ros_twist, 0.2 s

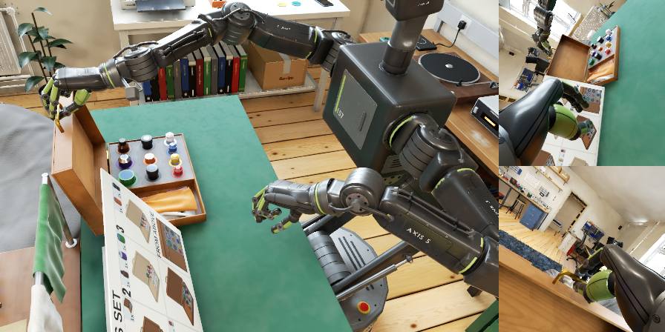R 804 -117 1059, 61 2 -79, 79 0 61, 0, tips 16 37 124, 25 49 125, 6 50 123, -10 40 58, -21 40 53. L 408 243 985, 37 0 -93, -52 83 -21, 21, tips 15 -29 125, 24 -64 125, 6 -65 125, -10 -40 66, -22 -39 60. Base. Camera 650 708 1635, -27 -67 -69, -95 30 8

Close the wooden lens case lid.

right_twist: {linear: {x: 0.000, y: 0.000, z: 0.000}, angular: {x: 0.00, y: 0.00, z: 0.00}}
right_gripper: {position: 0.000}
right_thumb: {thumb_x: 0.000, thumb_y: 0.000, thumb_z: 0.000}
right_index: {index_x: 0.000, index_y: 0.000, index_z: 0.000}
right_middle: {middle_x: 0.000, middle_y: 0.000, middle_z: 0.000}
right_ring: {ring_x: -0.002, ring_y: 0.005, ring_z: -0.004}
right_little: {little_x: -0.001, little_y: 0.004, little_z: -0.009}
left_twist: {linear: {x: 0.000, y: 0.000, z: 0.000}, angular: {x: 0.00, y: 0.00, z: 0.00}}
left_gripper: {position: 0.021}
left_thumb: {thumb_x: 0.000, thumb_y: 0.000, thumb_z: 0.000}
left_index: {index_x: 0.000, index_y: 0.000, index_z: 0.000}
left_middle: {middle_x: 0.000, middle_y: 0.000, middle_z: 0.000}
left_ring: {ring_x: 0.000, ring_y: 0.000, ring_z: 0.000}
left_little: {little_x: 0.000, little_y: 0.000, little_z: 0.000}
cmd_vel: {linear: {x: 0.000, y: 0.000}, angular: {z: 0.00}}
